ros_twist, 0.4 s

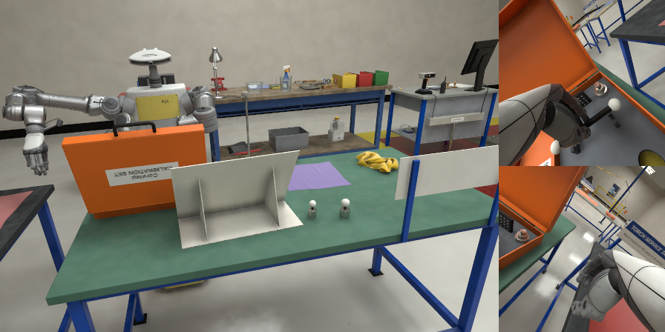R 539 -454 161, 0 0 -100, 100 0 0, 36, tips 14 25 134, 25 76 135, 6 77 135, -11 43 71. L 561 -141 94, 0 0 -100, -100 0 0, 6, tips 17 -39 134, 25 -62 135, 7 -61 135, -11 -46 60. Base. Camera 1903 123 630, -91 18 -38, 21 98 -5

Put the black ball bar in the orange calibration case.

right_twist: {linear: {x: 0.000, y: 0.001, z: 0.000}, angular: {x: 0.00, y: 0.00, z: 0.00}}
right_gripper: {position: 0.036}
right_thumb: {thumb_x: 0.000, thumb_y: 0.000, thumb_z: 0.000}
right_index: {index_x: 0.000, index_y: 0.000, index_z: 0.000}
right_middle: {middle_x: 0.000, middle_y: 0.000, middle_z: 0.000}
right_ring: {ring_x: 0.000, ring_y: 0.000, ring_z: 0.000}
left_twist: {linear: {x: -0.003, y: -0.002, z: -0.048}, angular: {x: -0.09, y: 0.00, z: -0.12}}
left_gripper: {position: 0.000}
left_thumb: {thumb_x: 0.000, thumb_y: 0.000, thumb_z: 0.000}
left_index: {index_x: 0.000, index_y: 0.000, index_z: 0.000}
left_middle: {middle_x: 0.000, middle_y: 0.000, middle_z: 0.000}
left_ring: {ring_x: 0.000, ring_y: 0.000, ring_z: 0.000}
cmd_vel: {linear: {x: 0.000, y: 0.000}, angular: {z: 0.000}}
